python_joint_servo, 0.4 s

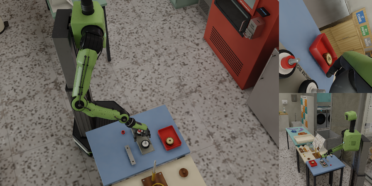R joints -26 37 90 -24 2, 346 -449 87, 12 -50 -85, 96 26 -2, 55, tips 15 -2 125, 15 93 126, 6 44 74, -10 40 66. Torso joints 903. Base. Camera 302 -1341 1882, 1 57 -82, 100 -2 0
arm.servo_j([-0.448, 0.639, 1.569, -0.421, 0.037])
arm.gripper.move(0.055)
arm.move_thumb(0.015, -0.002, 0.125)
arm.move_index(0.015, 0.093, 0.126)
arm.move_middle(0.006, 0.044, 0.074)
arm.move_ring(-0.010, 0.040, 0.066)
torso.move(0.903)
base.move(0.000, 0.000, 0.000)

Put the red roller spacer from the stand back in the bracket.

arm.servo_j([-0.664, 0.589, 1.601, -0.149, -0.166])
arm.gripper.move(0.032)
arm.move_thumb(0.015, 0.015, 0.125)
arm.move_index(0.015, 0.074, 0.126)
arm.move_ring(-0.010, 0.041, 0.065)
